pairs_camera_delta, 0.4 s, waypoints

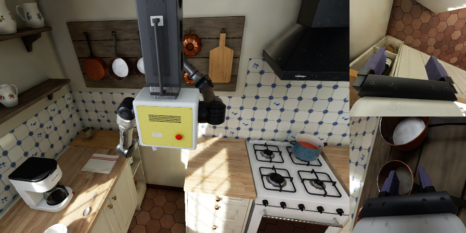R -109 -439 1448, -50 4 87, -37 -92 -17, 47. L -173 251 1687, 18 81 56, 7 55 -83, 94. Base. Camera 1178, -5 -85 -53

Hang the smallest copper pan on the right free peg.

R: position x=+15 y=+38 z=-64 rotation rx=-0.2 ry=-0.1 rz=+0.1 | L: position x=+0 y=+0 z=+0 | base forward=+0 left=+0 turn_left=+0.0
